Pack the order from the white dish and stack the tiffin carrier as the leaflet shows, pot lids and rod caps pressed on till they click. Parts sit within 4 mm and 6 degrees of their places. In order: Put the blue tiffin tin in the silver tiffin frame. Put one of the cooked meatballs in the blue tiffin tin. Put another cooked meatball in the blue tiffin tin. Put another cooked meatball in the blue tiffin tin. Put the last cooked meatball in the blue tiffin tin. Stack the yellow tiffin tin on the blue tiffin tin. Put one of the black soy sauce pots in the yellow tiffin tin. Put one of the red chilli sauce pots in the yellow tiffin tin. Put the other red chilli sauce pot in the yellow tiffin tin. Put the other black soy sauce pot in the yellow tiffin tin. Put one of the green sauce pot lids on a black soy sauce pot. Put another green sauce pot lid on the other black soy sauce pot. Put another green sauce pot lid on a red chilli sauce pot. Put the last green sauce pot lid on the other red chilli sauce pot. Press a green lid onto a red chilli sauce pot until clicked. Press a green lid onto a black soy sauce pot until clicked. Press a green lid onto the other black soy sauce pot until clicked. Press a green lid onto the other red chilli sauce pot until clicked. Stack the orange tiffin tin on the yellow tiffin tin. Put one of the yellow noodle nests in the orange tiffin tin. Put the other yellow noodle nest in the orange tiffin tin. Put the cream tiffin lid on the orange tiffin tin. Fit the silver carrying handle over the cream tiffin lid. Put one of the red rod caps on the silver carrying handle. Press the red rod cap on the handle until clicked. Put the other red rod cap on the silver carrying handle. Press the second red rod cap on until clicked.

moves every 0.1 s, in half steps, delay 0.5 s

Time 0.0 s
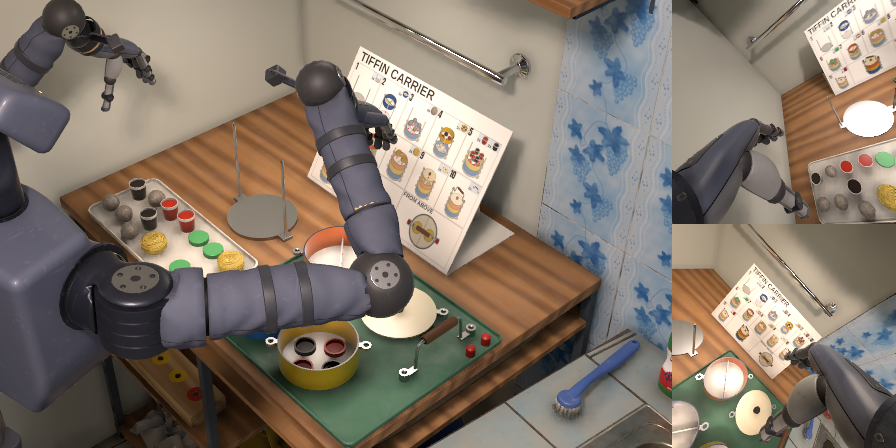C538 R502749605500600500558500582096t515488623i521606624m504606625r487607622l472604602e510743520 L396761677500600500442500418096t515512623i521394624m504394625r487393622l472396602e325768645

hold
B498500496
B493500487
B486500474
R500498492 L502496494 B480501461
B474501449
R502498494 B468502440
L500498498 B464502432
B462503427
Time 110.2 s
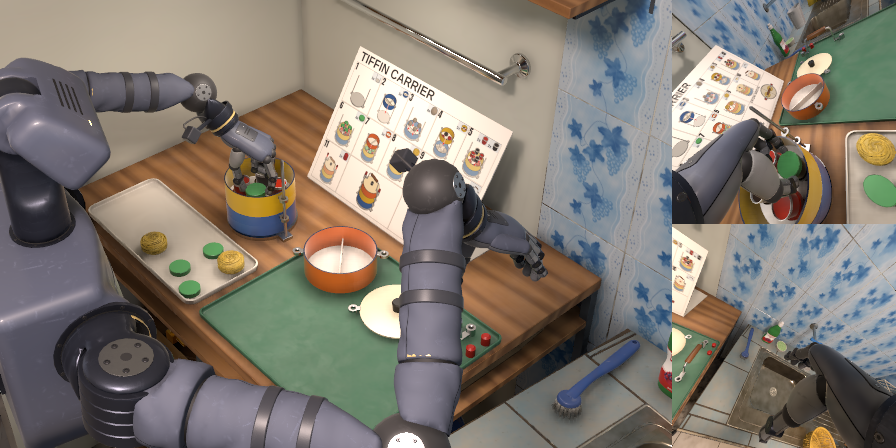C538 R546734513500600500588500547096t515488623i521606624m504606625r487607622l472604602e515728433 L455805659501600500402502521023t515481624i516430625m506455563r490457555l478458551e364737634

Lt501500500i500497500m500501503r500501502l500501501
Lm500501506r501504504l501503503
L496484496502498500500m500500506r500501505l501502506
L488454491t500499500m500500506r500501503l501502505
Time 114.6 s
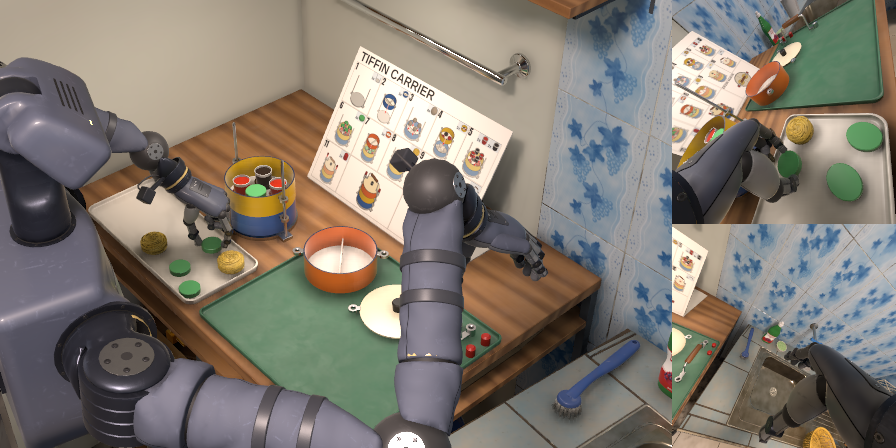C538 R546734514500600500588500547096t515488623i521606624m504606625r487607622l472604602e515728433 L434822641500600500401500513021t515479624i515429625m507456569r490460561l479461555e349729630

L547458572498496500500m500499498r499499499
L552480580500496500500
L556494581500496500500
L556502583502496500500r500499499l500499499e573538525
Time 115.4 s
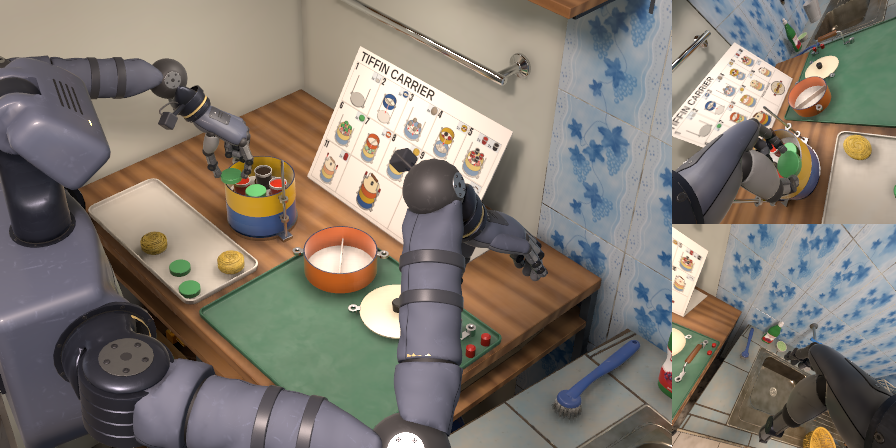C538 R546734514500600500588500547096t515488623i521606624m504606625r487607622l472604602e515728433 L446795660501600499400501508022t515479624i515429625m507456563r490458557l478459552e350728631

L507536512
L500518504
hold
hold
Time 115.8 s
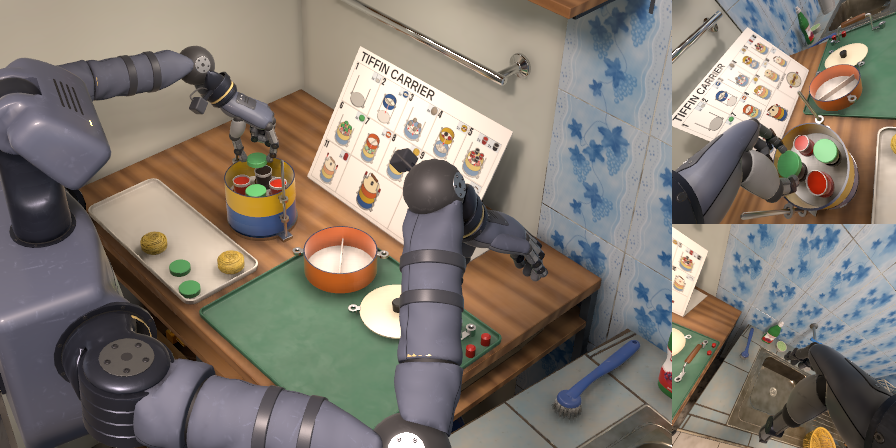C538 R546734514500600500588500547096t515488623i521606624m504606625r487607622l472604602e515728433 L456798675502600499400502505022t515479624i515429625m507455563r490458556l478458551e366736635

hold
L500500498
L498502498
L498508498
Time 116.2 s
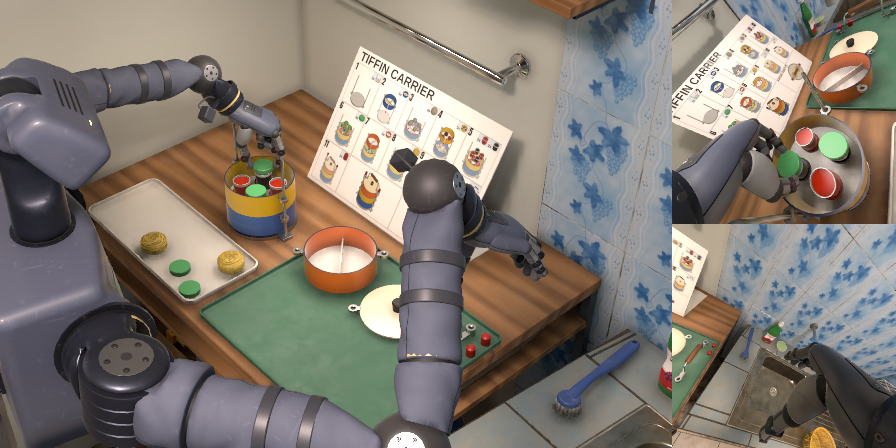C538 R546734514500600500588500547096t515488623i521606624m504606625r487607622l472604602e515728433 L458804678501600499400501503022t515479624i515429625m507455563r490458556l478458551e372740635

L500510500
L500508500
hold
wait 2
Lt500494499i500506499
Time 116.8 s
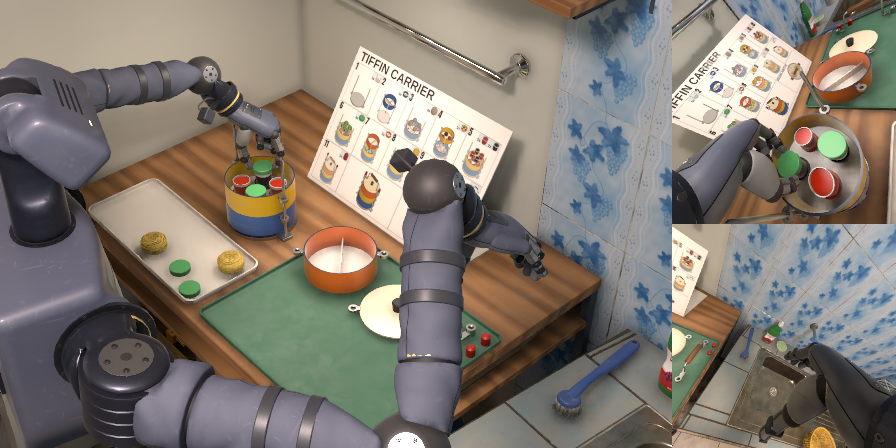C538 R546734514500600500588500547096t515488623i521606624m504606625r487607622l472604602e515728433 L458805678501600500400501503022t515479624i515429625m507455563r490458556l478458551e372740635

Lt501500500i500501500
Lt500501500i500499500
Lt500503500i501497500
hold
Li500498500
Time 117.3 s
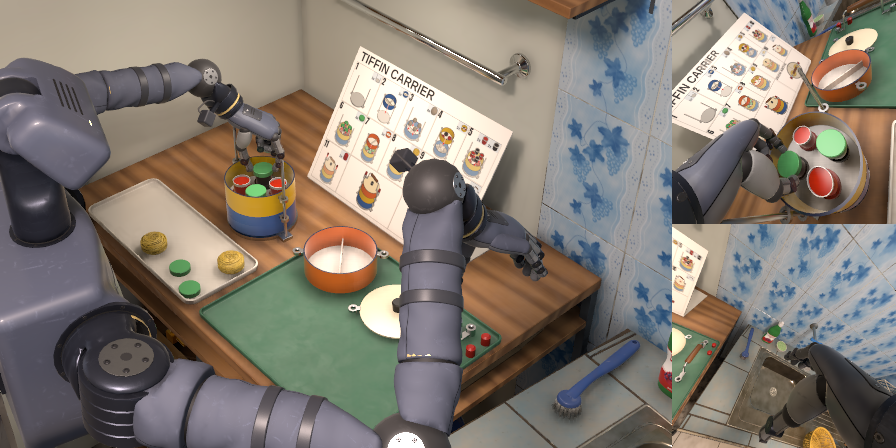C538 R546734514500600500588500547096t515488623i521606624m504606625r487607622l472604602e515728433 L458806678501600500400501504022t515479624i515429625m507455563r490458556l478458551e372740635

Lm500501504r500500503l500501503
Li500499500m500500506r500501504
L500484498502496500500i500499500m500500506r500503504l501502506
L498458496502488500500m500500506r500501505l500500503
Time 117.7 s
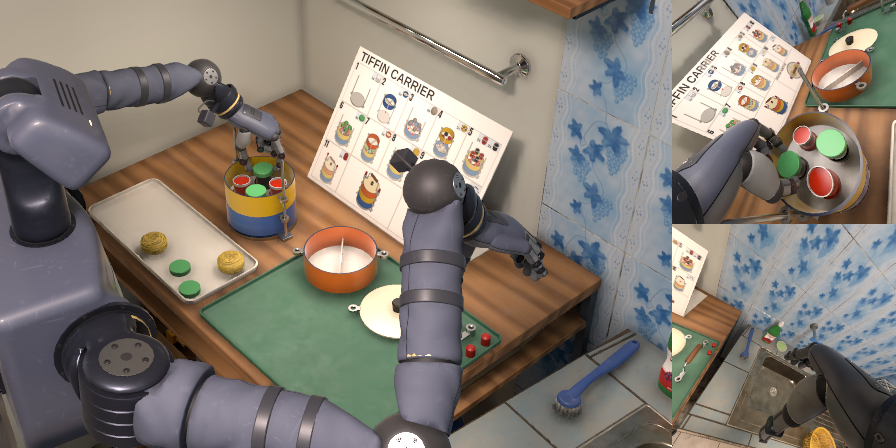C538 R546734514500600500588500547096t515488623i521606624m504606625r487607622l472604602e515728433 L458806678501600500400501503026t515482624i515426625m507455563r490458556l478458551e372740635

L489446488500478500500m500501505r500501504l500500503
L481450475500470500500r500500504
L472466463500464500500r500500502l500500502
L466478458500462500500r500500502l501500501
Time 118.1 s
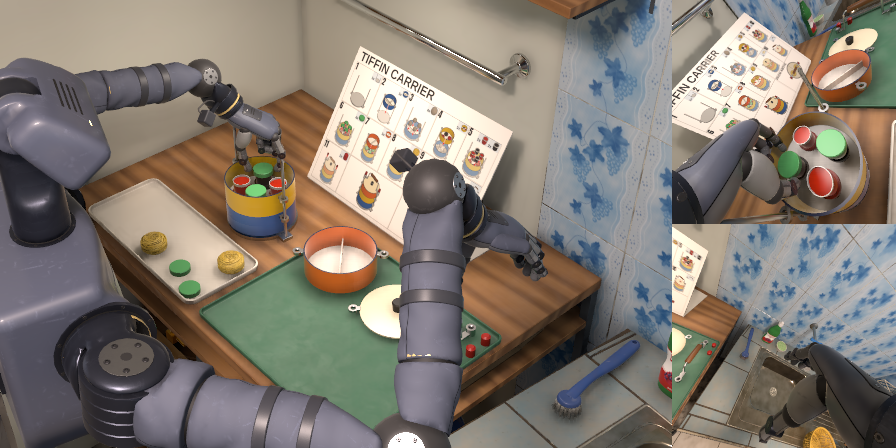C538 R546734514500600500588500547096t515488623i521606624m504606625r487607622l472604602e515728433 L458806678501600500400501503027t515483624i515425625m507456568r490458559l478459554e372740635

L462490454498462500500l501500501
L464498452498464500500
L464504452498464500500l500501501
L464508454500462500500
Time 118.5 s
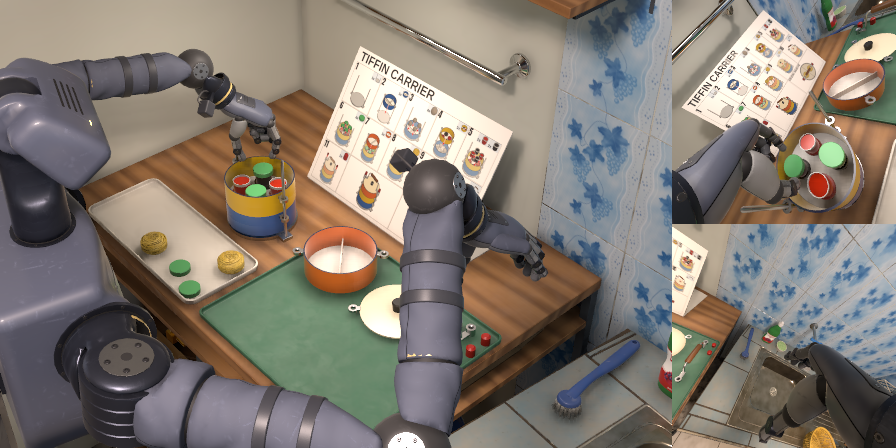C538 R546734514500600500588500547096t515488623i521606624m504606625r487607622l472604602e515728433 L455796674501600501401501485027t515483624i515424625m507457574r490460565l478460557e364735635

L464510454500462500500
L464516454498462500500
L466520456498462500500
L468522457500464500500
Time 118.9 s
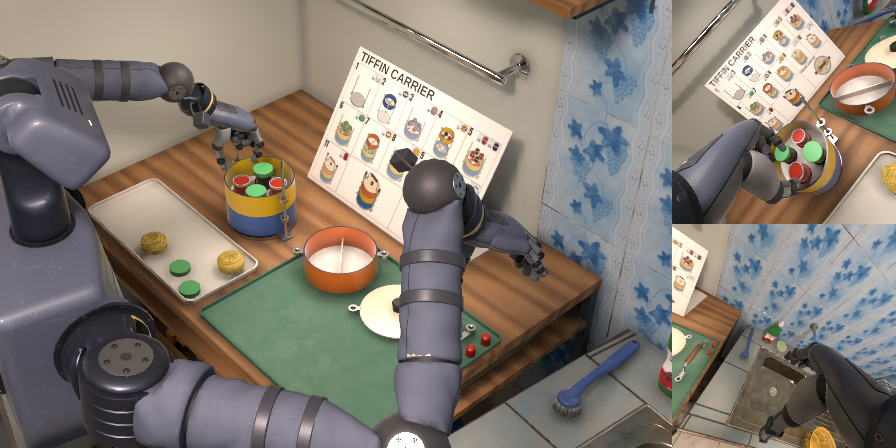C538 R546734514500600500588500547096t515488623i521606624m504606625r487607622l472604602e515728433 L447794664501600501409501459027t515483624i515424625m507457574r490460566l479460559e351728631

L468524457500464500500
L468526457500462500500
L468530457500462500500
L470530459500462500500
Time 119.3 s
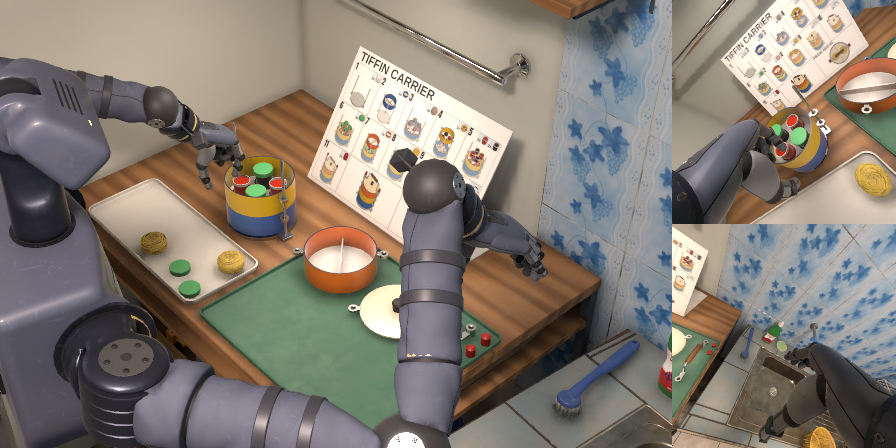C538 R546734513500600500588500547096t515488623i521606624m504606625r487607622l472604602e515728433 L439797655501600501424501435027t515483624i515424625m507457574r490460566l478461559e344724628

L470532459498462500500
L470532459500464500500
L470534459500464500500
L470534459500462500500
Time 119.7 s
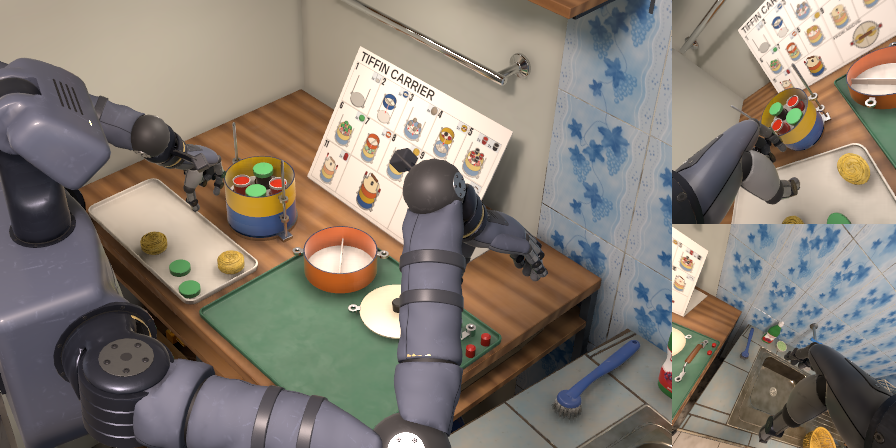C538 R546734514500600500588500547096t515488623i521606624m504606625r487607622l472604602e515728433 L432802645501600502444502417027t515483624i515424625m507457574r490460566l478461559e342722627

L472536461498464502500
L476538467500466502500
L481530477500474500500
L491514488500488500500
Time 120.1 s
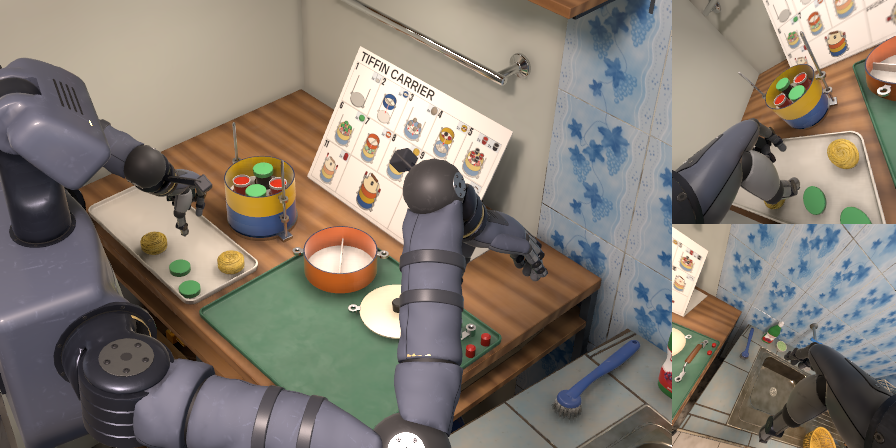C538 R546734514500600500588500547096t515488623i521606624m504606625r487607622l472604602e515728433 L425809637501600502468502405027t515483624i515424625m507457574r490460566l478461559e345725628

hold
hold
hold
L502520502498500500500t500503500i500497500
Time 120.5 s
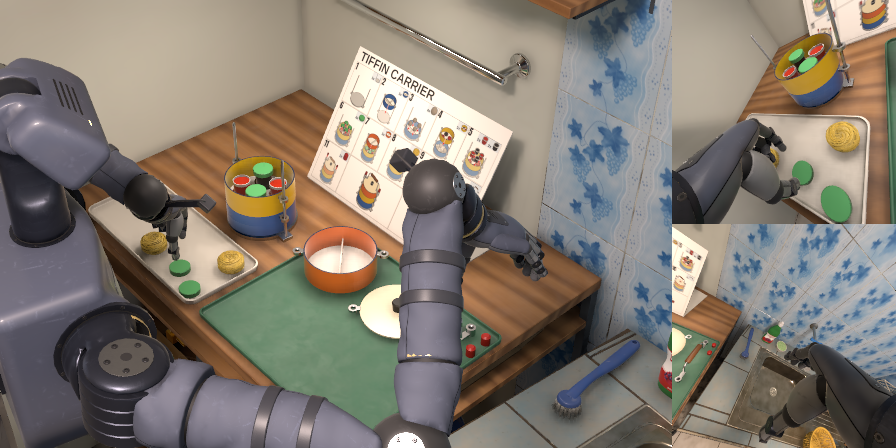C538 R546734514500600500588500547096t515488623i521606624m504606625r487607622l472604602e515728433 L419816629500600502494502400027t515483624i515424625m507457574r490460566l478461559e351732630

L502538500
L502542500t500502500
L500536500i500499500e520512505
L500530500e518512503
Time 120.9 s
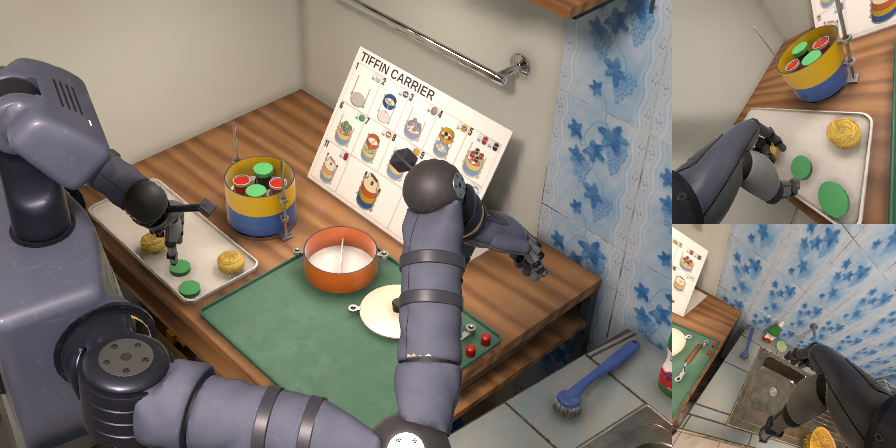C538 R546734513500600500588500547096t515488623i521606624m504606625r487607622l472604602e515728433 L419817628500600502497502400027t515483624i515424625m507457574r490460566l478461559e352733631

L500520500
L498512498
hold
hold
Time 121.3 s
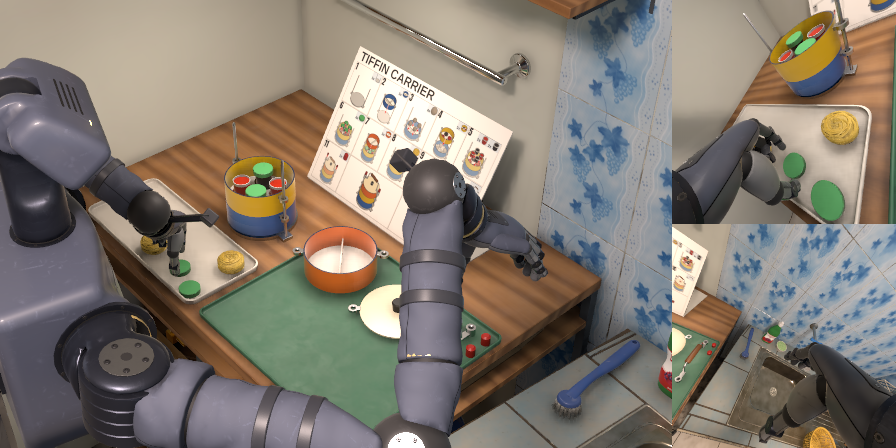C538 R546734514500600500588500547096t515488623i521606624m504606625r487607622l472604602e515728433 L419824628500600501497501400031t515486624i515421625m507457574r490460566l478461559e354736631

hold
Lt501495500i500505500
hold
Li500505500
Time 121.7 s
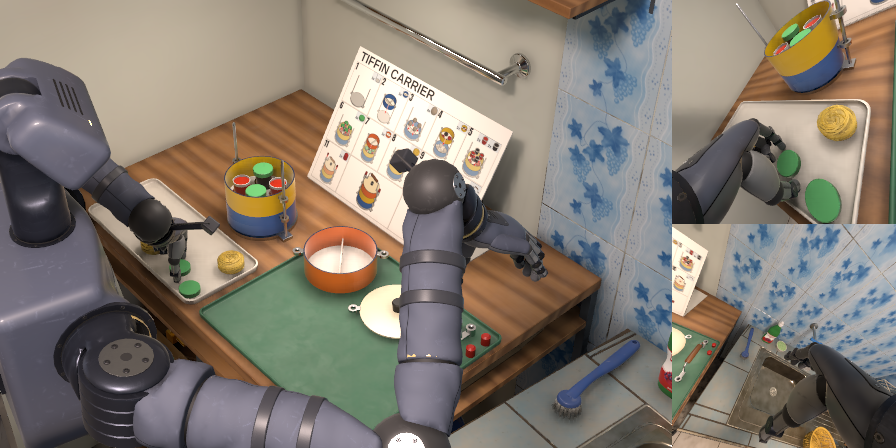C538 R546734513500600500588500547096t515488623i521606624m504606625r487607622l472604602e515728433 L419828628500600501497501400031t514486624i515421625m507457574r490460566l478461559e356738632

Lt500495500i500505500
hold
Li500505500
Lt500495500i500505500
Lt500497500i500502500
Lt501493499i501506499m500500499r500500498l501500499
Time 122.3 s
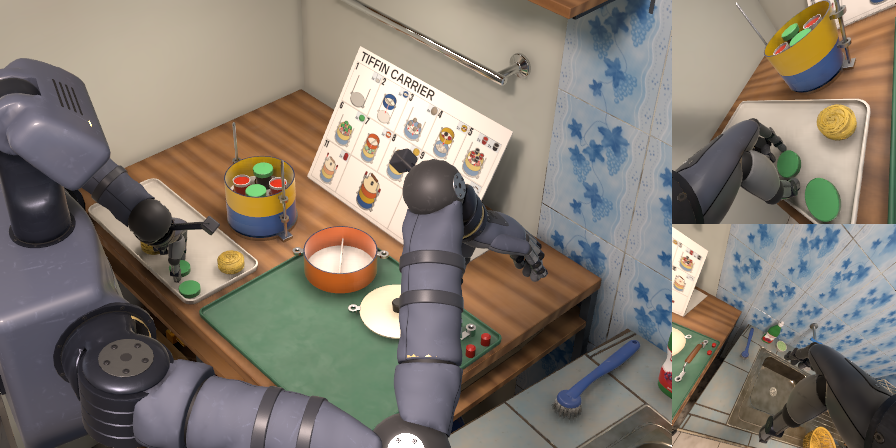C538 R546734513500600500588500547096t515488623i521606624m504606625r487607622l472604602e515728433 L419828628500600501497501400027t515483624i515426625m507457574r490460566l478461559e356738632

Lt501488498i501510498m500500497r500500497l501500497
L500486502t501487498m500500497r500500497
L500454502t501487498i501512497m500500497r500500497l501500497
L513430517m500500497r500500497
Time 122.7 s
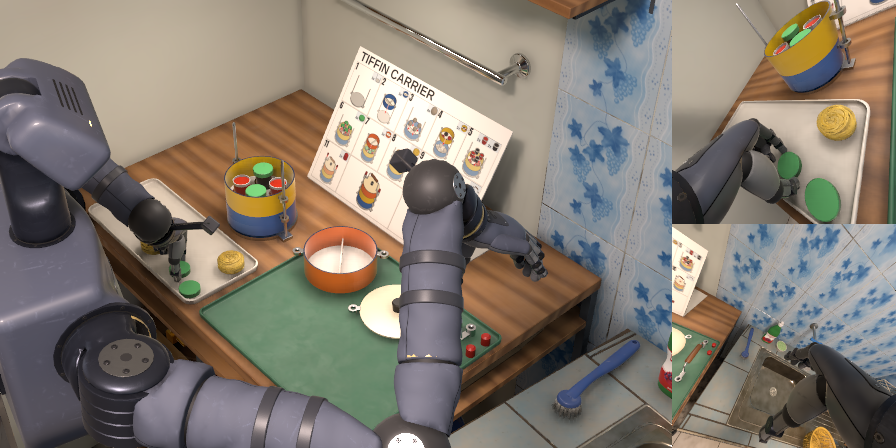C538 R546734513500600500588500547096t515488623i521606624m504606625r487607622l472604602e515728433 L419828628500600501497501400024t515482625i515429626m507457574r490460566l478461559e356738632

L530424541m500500497r500500497l500499498
L545426562t501487498m500500497r500500497l500500498
L551432572
L554438576m500500497r500499498l500499498
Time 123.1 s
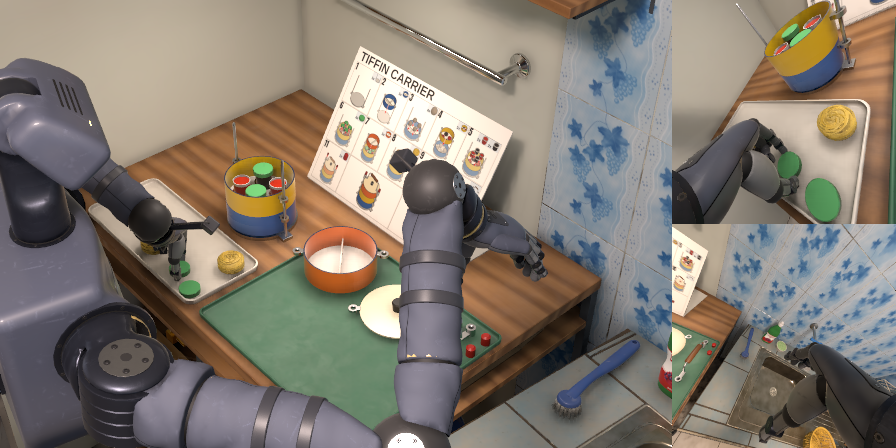C538 R546734513500600500588500547096t515488623i521606624m504606625r487607622l472604602e515728433 L419827628500600501497501400022t515481624i515430625m507457571r490460563l479461557e356737632

L556440577
L556446579
L556454583m500499498r500499498l500499499
L552476584
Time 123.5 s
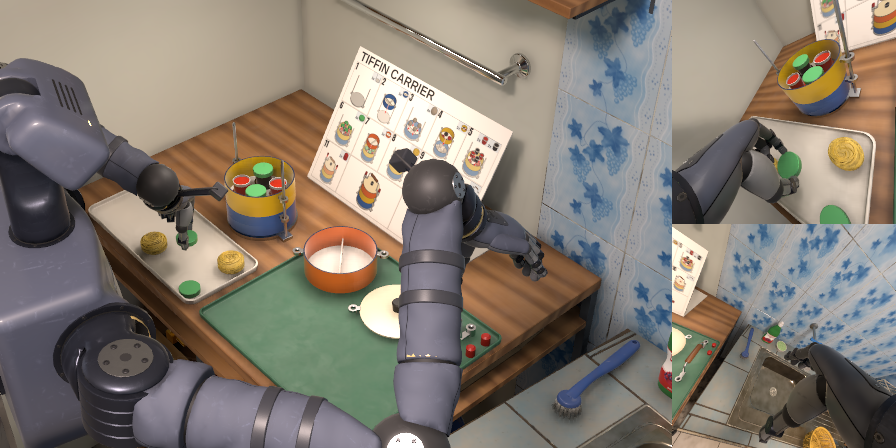C538 R546734513500600500588500547096t515488623i521606624m504606625r487607622l472604602e515728433 L425811636500600501497501400022t515481624i515430625m507457567r490460560l479460554e353732631

L546506582502500500500
L533532563m500499500r499498499
L516548533e528510505
L504542510e512506501
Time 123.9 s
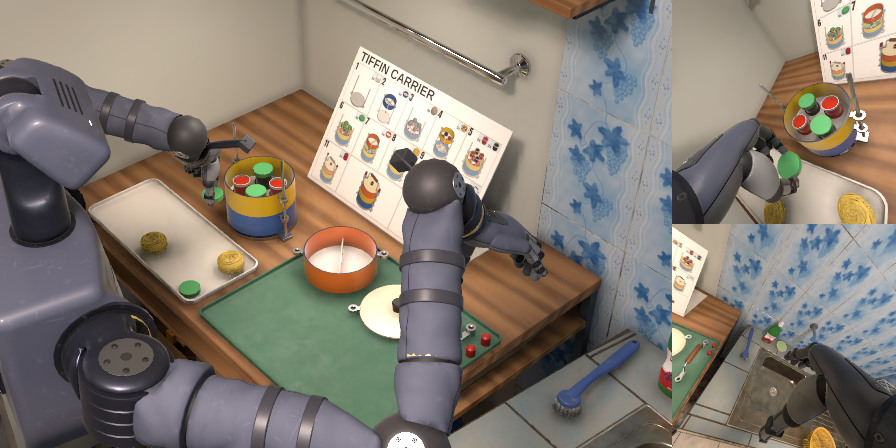C538 R546734514500600500588500547096t515488623i521606624m504606625r487607622l472604602e515728433 L437799653500600501497501400022t515481624i515430625m507457564r490460558l479459552e357732633

L500520502
hold
hold
hold
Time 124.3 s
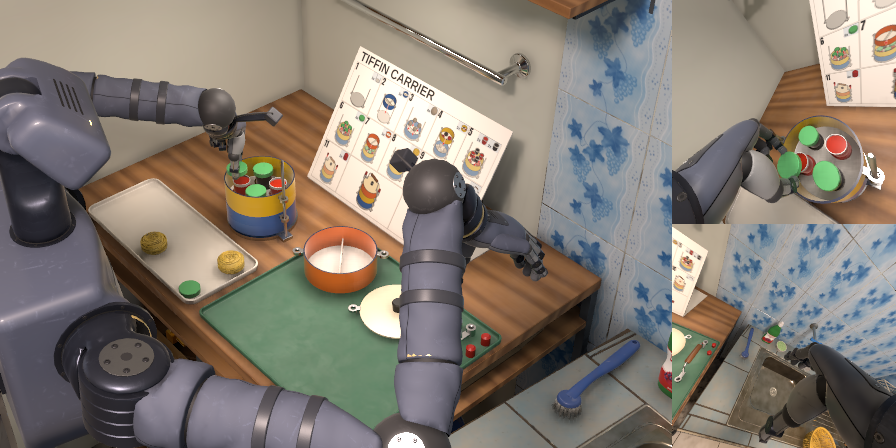C538 R546734514500600500588500547096t515488623i521606624m504606625r487607622l472604602e515728433 L447799669499600500497500400022t515481624i515430625m507456563r490458556l478458551e366736635

L500506498
L500512498
hold
hold
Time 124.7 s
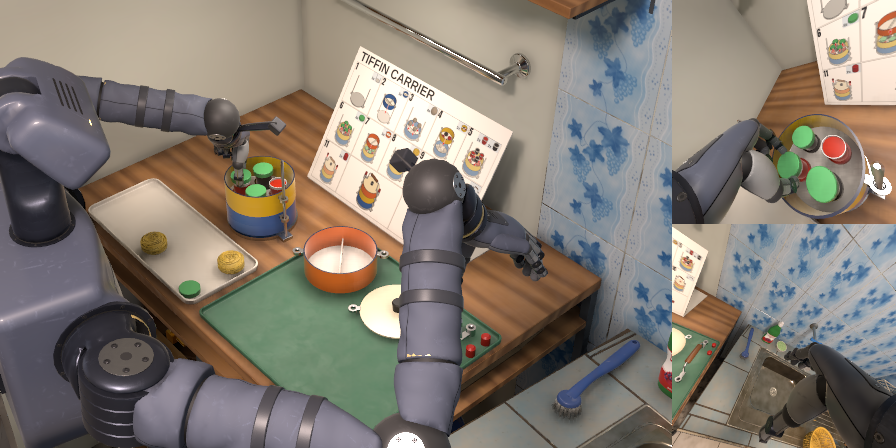C538 R546734513500600500588500547096t515488623i521606624m504606625r487607622l472604602e515728433 L447804671500600501497501400023t515481624i515430625m507455563r490457556l478458551e368737635

hold
Lt500494499i501506499
Lt500499500i500501500
Lt500502500i500499500
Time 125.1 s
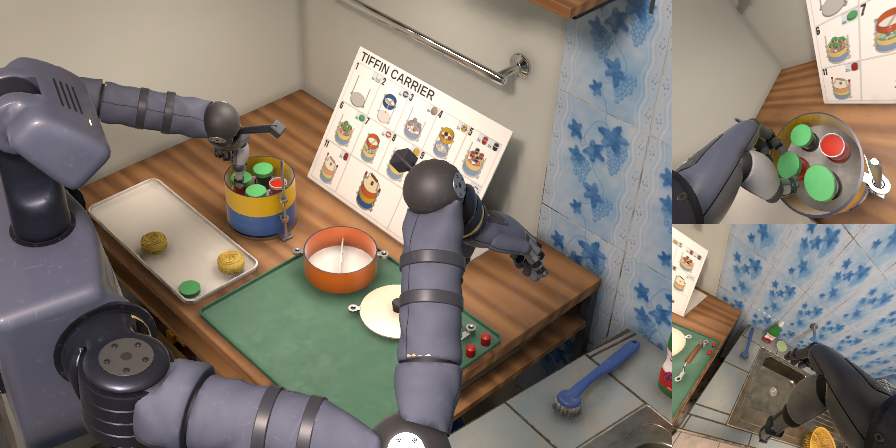C538 R546734513500600500588500547096t515488623i521606624m504606625r487607622l472604602e515728433 L447806670500600501497501400023t515481624i515430625m507455563r490457556l478458551e368737635

Lt500503500i500497500
Lt500503500i500497500
hold
Lt500499500i500497500m500501504r500501502l500501503
Lm500502507r500502506
L498484494m500502507r500501504l501503504
L491456484500498500500m500500506l501502503
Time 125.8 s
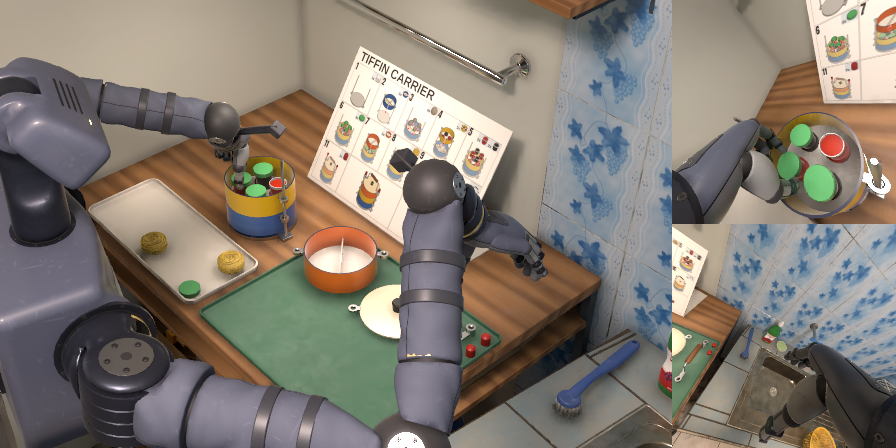C538 R546734514500600500588500547096t515488623i521606624m504606625r487607622l472604602e515728433 L447806670500600501497501400026t515483624i515428625m507455563r490457556l478458551e368737635

L480450463502494500500r500500502l501501503
L465470434502490500500m499499503
L456494412502488500500r500500502
L456508406500488500500m500500501r500500502l500500502
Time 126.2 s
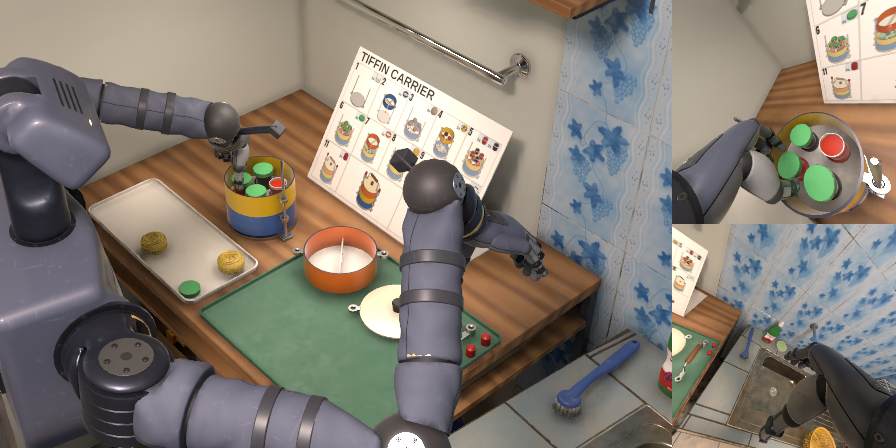C538 R546734514500600500588500547096t515488623i521606624m504606625r487607622l472604602e515728433 L447806670500600501497501400028t515484625i514424625m507456567r490459559l478459554e368737635

L456516406500488502500r500500502
L456518406500488502500r500500502
L456524408500488502500
L458530410500488500500r500501501
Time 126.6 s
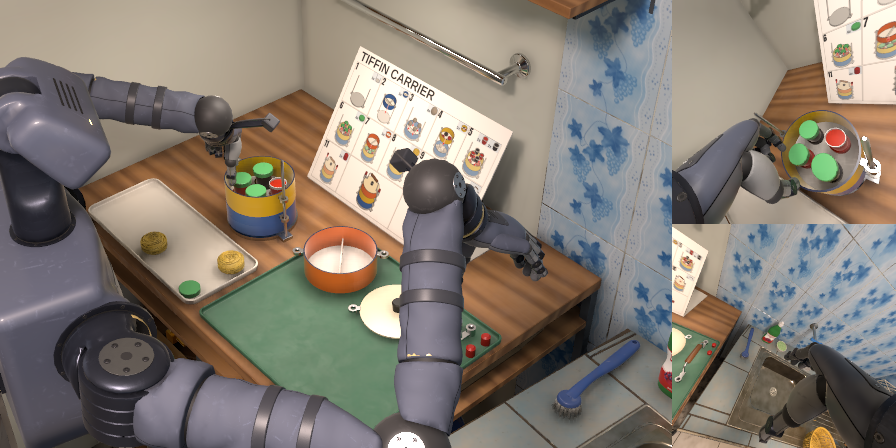C538 R546734514500600500588500547096t515488623i521606624m504606625r487607622l472604602e515728433 L443798662500600502501502400028t515483624i515424625m506456573r490459562l479461557e363734634

L462542416500488500500r500501501
L469556427502488502500
L478562449502490502500e530534503
L487560471500492500500
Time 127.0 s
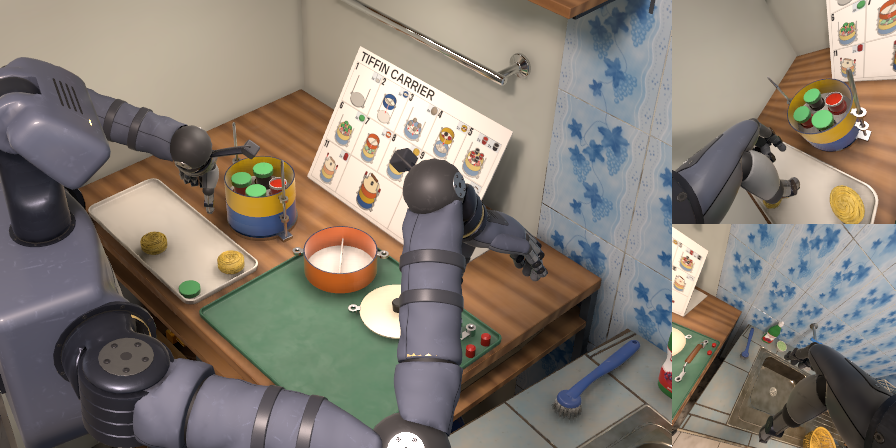C538 R546734514500600500588500547096t515488623i521606624m504606625r487607622l472604602e515728433 L433800643500600504510504401028t515483624i515424625m506456574r490459565l478461559e359734633

L495542488
L498520496
hold
L500500500
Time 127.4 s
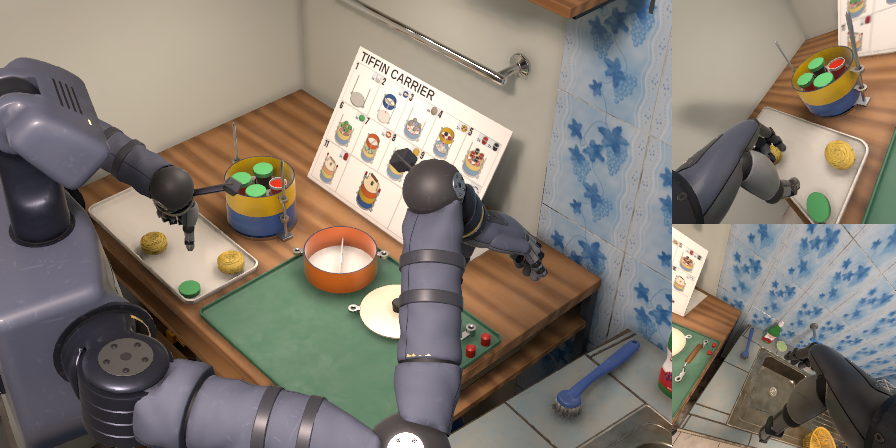C538 R546734513500600500588500547096t515488623i521606624m504606625r487607622l472604602e515728433 L425809625500600505518505402028t515483624i515424625m506456574r490460566l478461559e362739633

L500500500
L500510500500498502500t500503500i500497500
L500530500
L500540498
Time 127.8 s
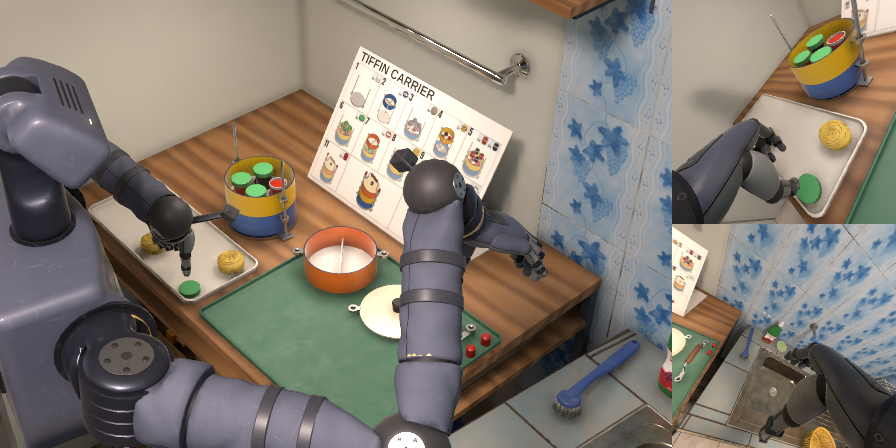C538 R546734514500600500588500547096t515488623i521606624m504606625r487607622l472604602e515728433 L423818621499600505522505403028t515483624i515424625m506456574r490460566l478461559e365744633

L500536498
L500522502
L498508508
L495508514
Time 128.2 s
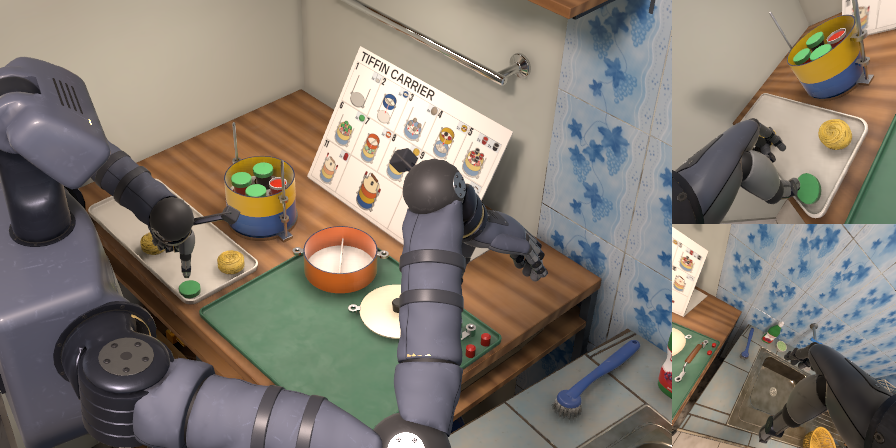C538 R546734513500600500588500547096t515488623i521606624m504606625r487607622l472604602e515728433 L423819621499600505523506403030t515484625i515422625m506456574r490460566l478461559e366744633

L493508518t502499500
L491508520t502496500
L493508518502498502500t502493500
L493500514t502492500
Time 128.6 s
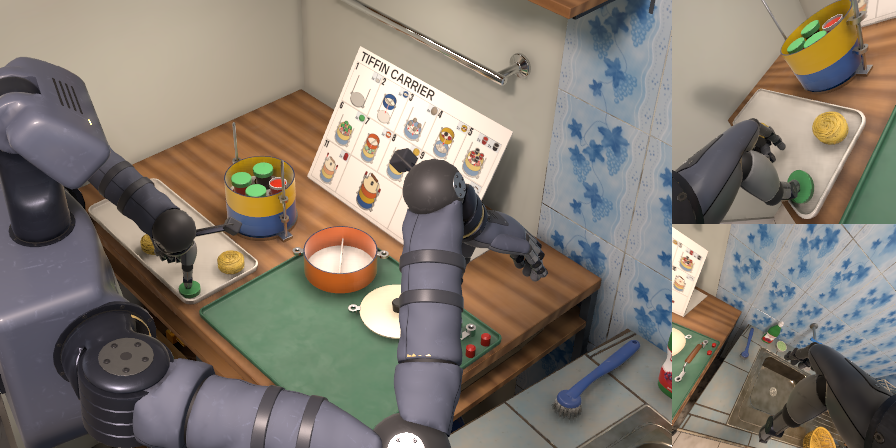C538 R546734513500600500588500547096t515488623i521606624m504606625r487607622l472604602e515728433 L424825621499600505523505403032t514486624i515421625m506456574r490460566l478461559e367747633

L494490508t501491500
L502478494500500500500t501493500
L507468474498500500500t499500500
L510468461496500498500t499503500
